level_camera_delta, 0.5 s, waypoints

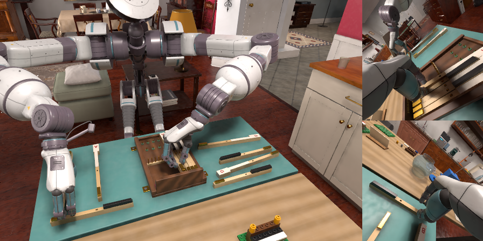R -315 585 455, -6 99 -8, 30 -6 -95, 21, tips 21 38 154, 30 79 155, 5 78 155. L -6 587 653, 1 99 -17, 94 5 34, 8, tips 20 -42 153, 30 -70 156, 5 -72 153. Base. Camera 651, 1 54 84, 100 -1 0

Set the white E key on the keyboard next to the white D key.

R500500500500500500501t500500500i500500500m500500500 L501500500500500500503t500502500i499499500m501498501 B500500500
